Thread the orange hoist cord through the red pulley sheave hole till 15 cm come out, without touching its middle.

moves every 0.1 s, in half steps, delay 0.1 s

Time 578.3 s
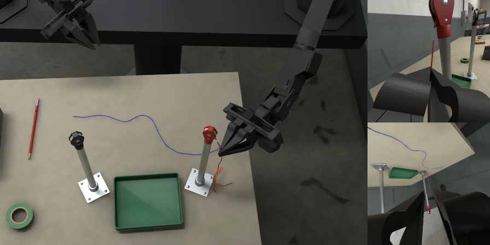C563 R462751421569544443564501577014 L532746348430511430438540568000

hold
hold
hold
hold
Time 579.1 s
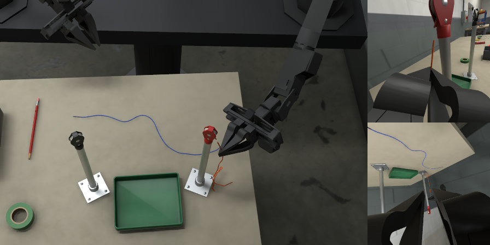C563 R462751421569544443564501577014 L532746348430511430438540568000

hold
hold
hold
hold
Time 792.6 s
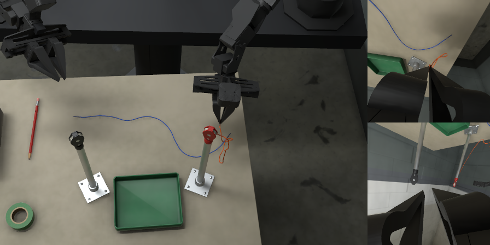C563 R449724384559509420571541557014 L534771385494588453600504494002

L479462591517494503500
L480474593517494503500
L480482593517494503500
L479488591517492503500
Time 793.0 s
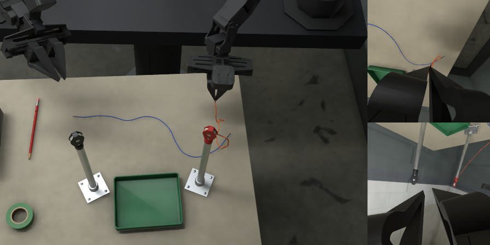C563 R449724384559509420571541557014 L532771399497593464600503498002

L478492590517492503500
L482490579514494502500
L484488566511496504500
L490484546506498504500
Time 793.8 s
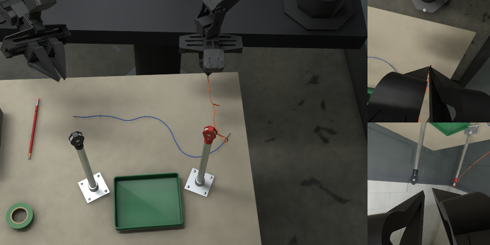C563 R449724384559509420571541557014 L529775417500597476600500503002

hold
L496474500
hold
hold
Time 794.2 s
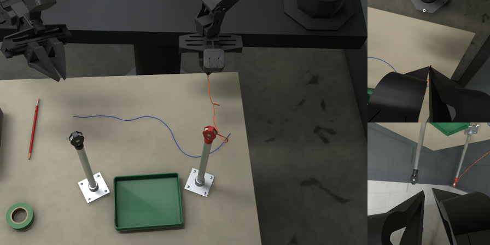C563 R449724384559509420571541557014 L529775417501597476600500504002

hold
hold
hold
hold
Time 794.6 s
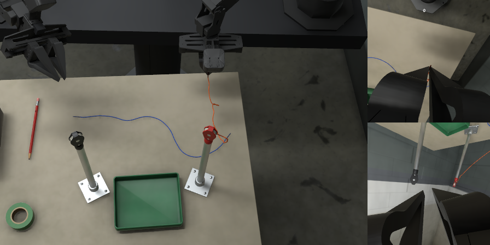C563 R449724384559509420571541557014 L529775417501597476600500504002

hold
hold
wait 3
L497456495493502504500
L498434492488504504500
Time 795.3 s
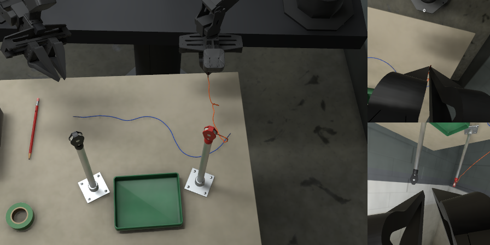C563 R449724384559509420571541557014 L529775417501597476600500504002

L500404491486504503500
L495378491483504506500
L495364496483504506500
L495360498483502506500
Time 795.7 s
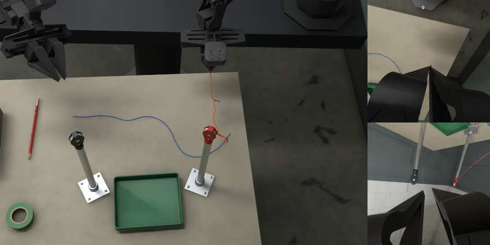C563 R449724384559509420571541557014 L530765416502596472600499502002

L497360499483502506500
L498360501483502506500
L500358500484500508500
L502362499484500508500
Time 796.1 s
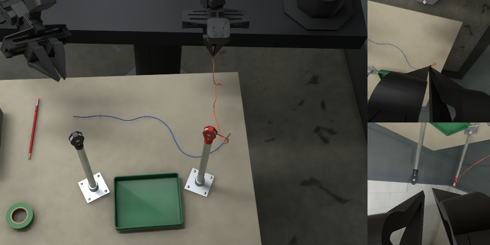C563 R449724384559509420571541557014 L530748416501594466600499501002

L502382499487510505500
L502408499488522499500
L500434500493534495500
L500452500494540492500
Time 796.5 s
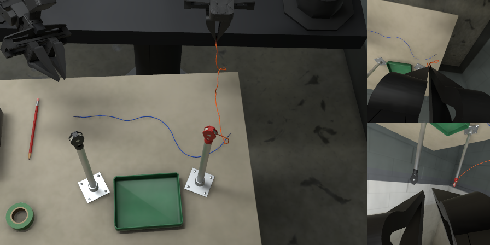C563 R449724384559509420571541557014 L530735416501593462600497494002

L500460500495542491500
L498464501495544491500
L500464500495544491500
L500466500497544490500
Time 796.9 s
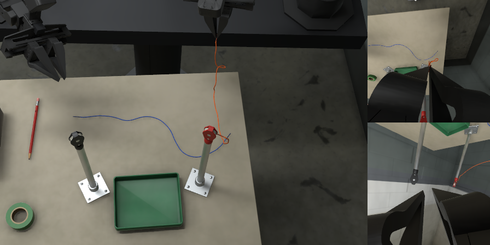C563 R449724384559509420571541557014 L530734416500593463594488469002

L502466499497542490500
L502466499497542490500
L502468499497542490500
L502470499496544488500
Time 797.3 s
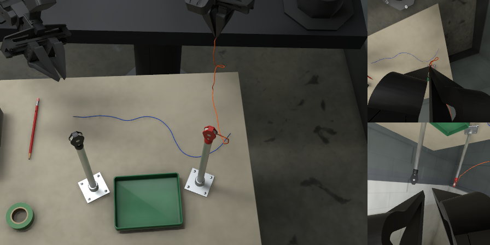C563 R449724384559509420571541557014 L530734416499593464582480446002

L502472499496544488500
L502472499496544488500
L501472497497542490500
L501472497497542490500
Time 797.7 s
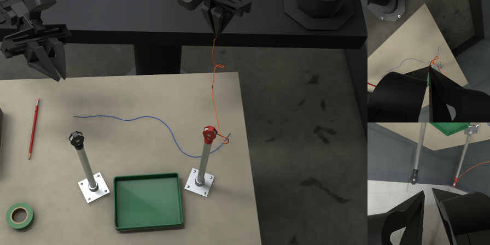C563 R449724384559509420571541557014 L530733417499593464562473427002

L501474497497542490500
L502476499496544488500
L502476499498544487500
L502476499498544487500
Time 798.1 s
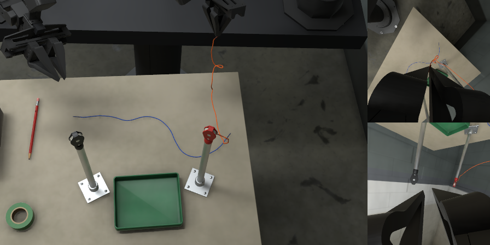C563 R449724384559509420571541557014 L530733416499594465539468413002

L501476497498542487500
L501478497498542487500
L500480496498542487500
L500482496498544487500
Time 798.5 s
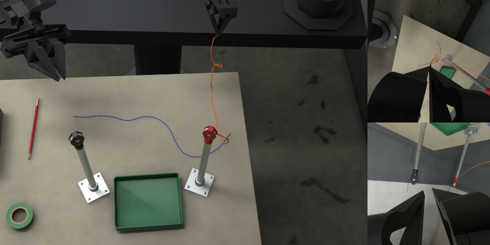C563 R449724384559509420571541557014 L530732417499594466512466407002

L500484496497544486500
L500486496497542486500
L500486496497542486500
L500486496499542485500
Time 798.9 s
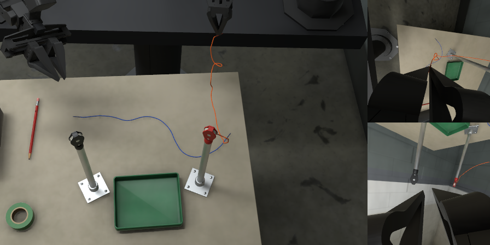C563 R449724384559509420571541557014 L530732417499594466484466407002

L500486496498538487500
L500488496497530490500
L498486496497520495500
L498486496498512496500
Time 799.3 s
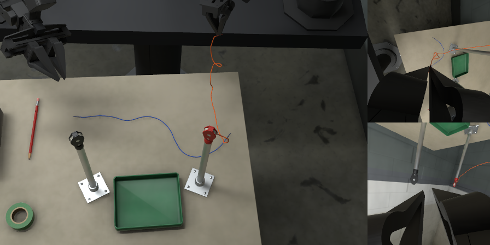C563 R449724384559509420571541557014 L530732417500594467462469413002

hold
L498486496498504501500
hold
hold
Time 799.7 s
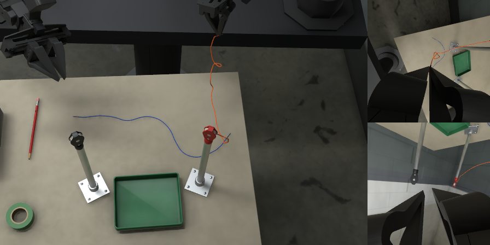C563 R449724384559509420571541557014 L530732417500594467458470414002

L498486496498508501500
L498486496498516496500
L498486496498528492500
L498486496499536489500
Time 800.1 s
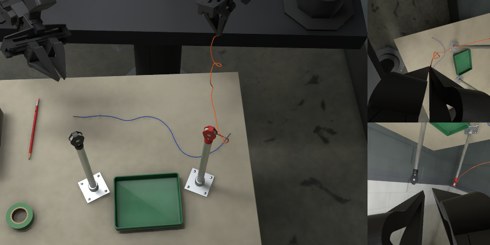C563 R449724384559509420571541557014 L530732417500594467452471417002

L498486496498540487500
L498488496498540487500
L498488496497540486500
L498488496497542486500
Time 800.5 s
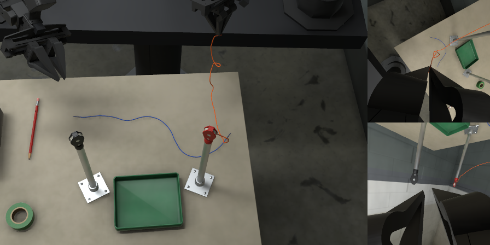C563 R449724384559509420571541557014 L530732417501594467432476431002

L499486498499542485500
L497486499499542485500
L497486499499542485500
L496488497497542486500
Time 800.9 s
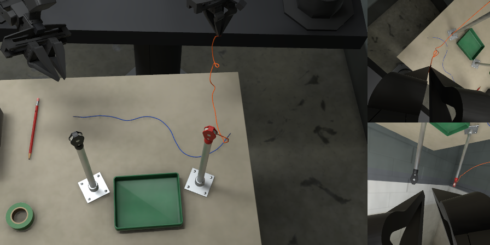C563 R449724384559509420571541557014 L530732417502595468415485449002

L495488498497544486500
L495486498498542487500
L495486498498544487500
L496486497498542487500
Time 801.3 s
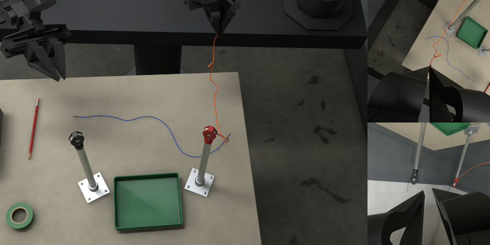C563 R449724384559509420571541557014 L530732416503594467404493472002

L496486497497542486500
L496486497497542486500
L496486500499542485500
L496486500499544485500
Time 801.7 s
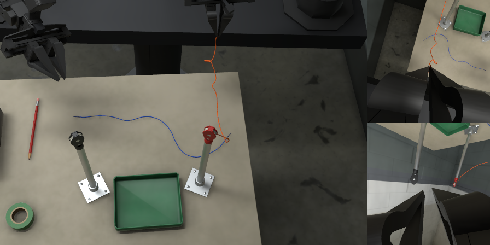C563 R449724384559509420571541557014 L530732416504594467400503497002

L497488499499544485500
L497488499497544486500
L499488498497542486500
L497488499498542487500
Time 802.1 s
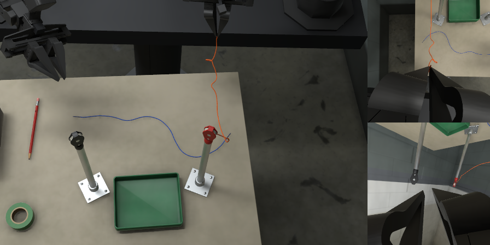C563 R449724384559509420571541557014 L530732416505594466403513522002

L497488499498542487500
L497488499498542487500
L497488499498538487500
L497490499497530490500
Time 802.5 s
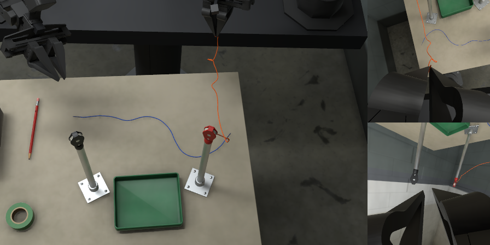C563 R449724384559509420571541557014 L530732416505594466413521544002

L497490499497522495500
L497490499498514496500
hold
hold
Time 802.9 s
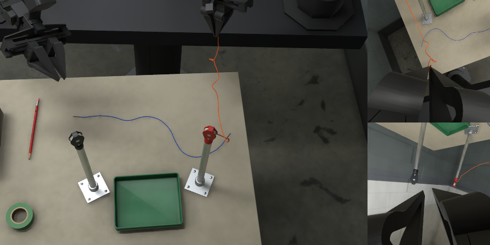C563 R449724384559509420571541557014 L530732416505594465420524554002

L494480501496494506500
L492472502496486511500
L490470503497474515500
L492476506498464519500
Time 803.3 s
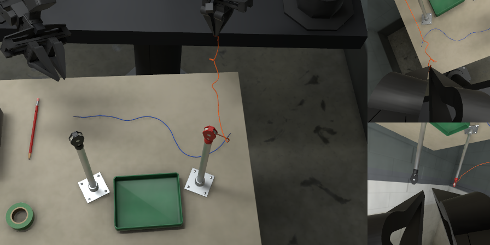C563 R449724384559509420571541557014 L530731416504594465417523551002

L496484509499458521500
L496488511499458521500
L497488513499458521500
L497488513501458520500
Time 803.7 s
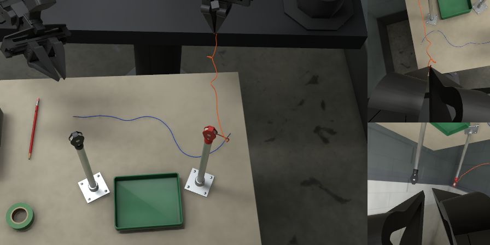C563 R449724384559509420571541557014 L529730417504594466405514529002

L498486514502458521500
L500486513502458521500
L503484514501456520500
L505482513499456521500
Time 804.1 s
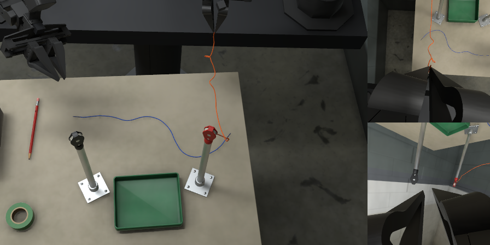C563 R449724384559509420571541557014 L528731419503595469400504505002

L505480515499456521500
L505478515500456522500
L504476516500456522500
L503474514500456522500
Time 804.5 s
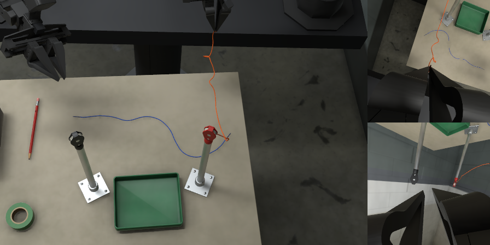C563 R449724384559509420571541557014 L529732420503596471402496478002

L503474514500458522500
L503474514499458521500
L503476514499456521500
L503478514499456521500
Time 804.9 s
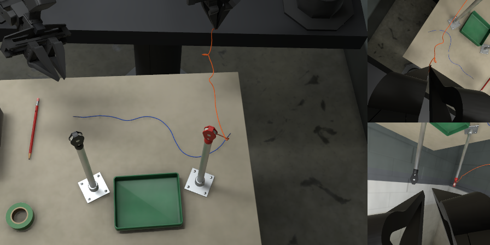C563 R449724384559509420571541557014 L529732422501596473412488454002

L503478514500456522500
L503478514500456522500
L503476514499456521500
L502476513499456521500
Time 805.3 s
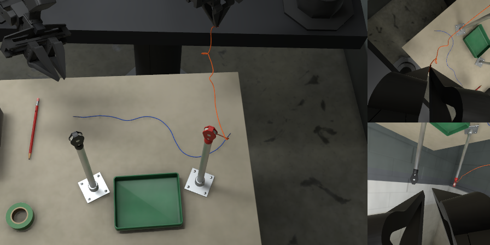C563 R449724384559509420571541557014 L529732423500597475429482432002

L500476513499456521500
L501476515499456521500
L500476513499456521500
L500476513499456521500
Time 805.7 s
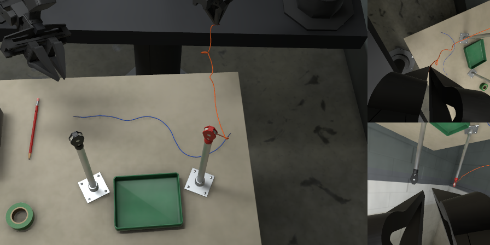C563 R449724384559509420571541557014 L529732425499597476451478416002

L500478513499456521500
L501478515499456521500
L503478514499458521500
L503478514501458520500
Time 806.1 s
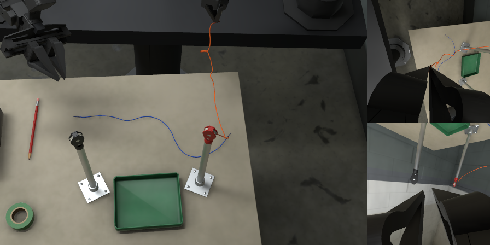C563 R449724384559509420571541557014 L529732426497597477476477406002

L502478513501456520500
L502478513501456520500
L500478513500456518500
L501478515500456518500
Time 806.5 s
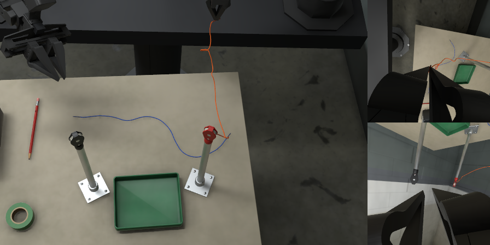C563 R449724384559509420571541557014 L529733428496597478503478402002

L501480515500456518500
L501480515500456518500
L500478513500456518500
L500476513500456518500
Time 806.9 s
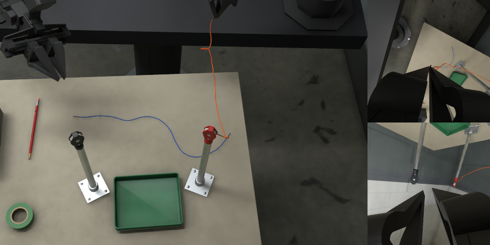C563 R449724384559509420571541557014 L529733429495598479530481407002

L500476513500456518500
L503478514500454518500
L503478514500454518500
L501478515500456518500
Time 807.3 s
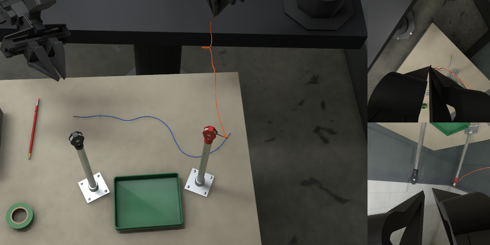C563 R449724384559509420571541557014 L529733431495598479555485418002

L500478513500456518500
L500478513500456518500
L500478513502456517500
L502478513501458515500
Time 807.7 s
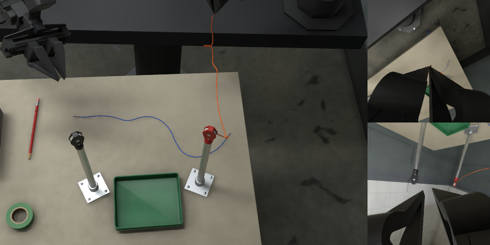C563 R449724384559509420571541557014 L529733433494598479576491436002

L501478511500470513500
hold
hold
hold
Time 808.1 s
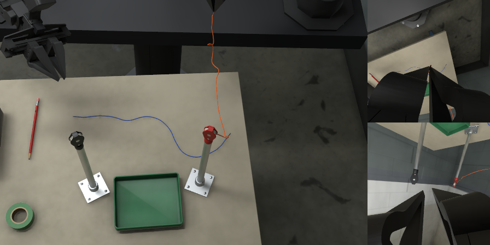C563 R449724384559509420571541557014 L529733433494598480586495449002

hold
L502480508498484510500
L501480511499470512500
L502480513501458515500
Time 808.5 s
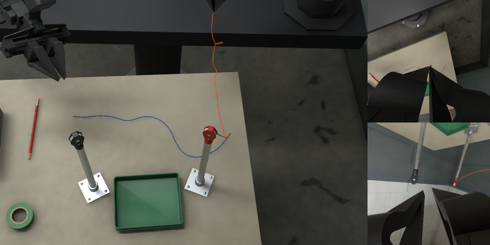C563 R449724384559509420571541557014 L529733434494598480588496453002

L502478513501456515500
L502478513501456515500
L503478514503456514500
L504480516503456514500
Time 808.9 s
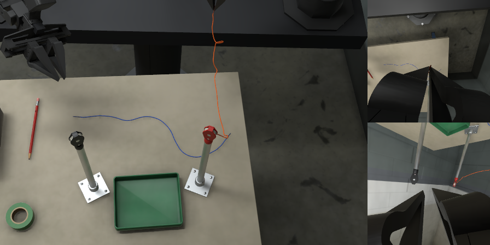C563 R449724384559509420571541557014 L529733435494598480597502477002

L505480518502458513500
L505482527501472511500
L503482537501488506500
L504484538500500504500
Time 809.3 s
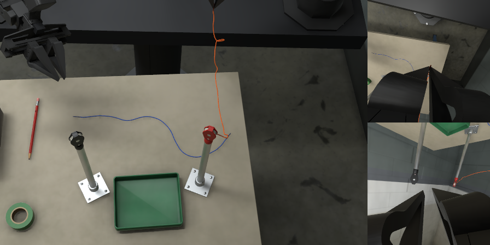C563 R449724384559509420571541557014 L529733437494598481600506499002

L504484534499504503500
L505482522497504504500
hold
L505480506
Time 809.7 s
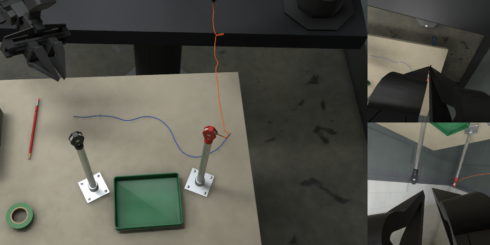C563 R449724384559509420571541557014 L529734442494598482600505498002

hold
hold
L505482509497500504500
L505482513497498504500
L505482522499498503500
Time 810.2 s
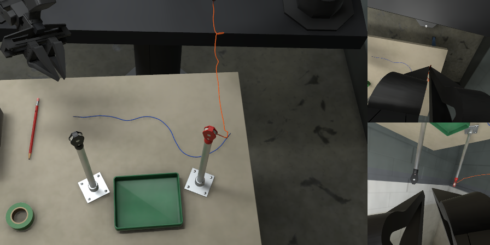C563 R449724384559509420571541557014 L529734442494598482600505498002

L505482527501498502500
L504484529503498501500
L505486531502496499500
L503490532504496498500
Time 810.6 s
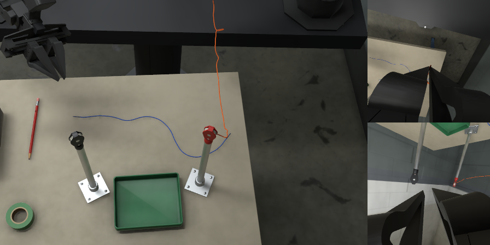C563 R449724384559509420571541557014 L529734446496598483600504499002

L501494529503496496500
L501498524
L500500518501498497500
L500502513
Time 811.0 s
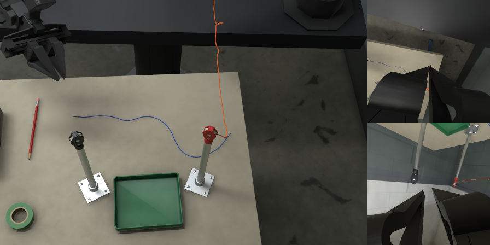C563 R449724384559509420571541557014 L529734450499599485600501502002

L500500509502500499500
L500500504502500499500
hold
hold
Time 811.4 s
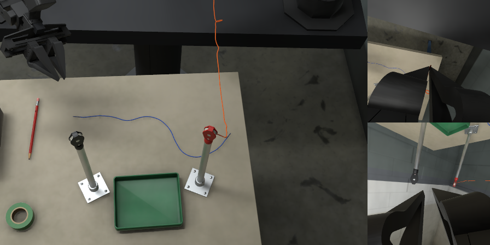C563 R449724384559509420571541557014 L529735451500599485600500502002

hold
L504492503
L506490504498500501500
L509486504496500502500
L509480509493500504500
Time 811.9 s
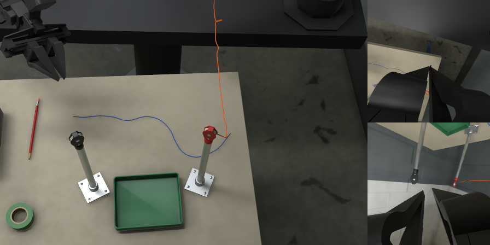C563 R449724384559509420571541557014 L530735451501599486600499502002

L507478514
L505476522
L503480528
L501482529
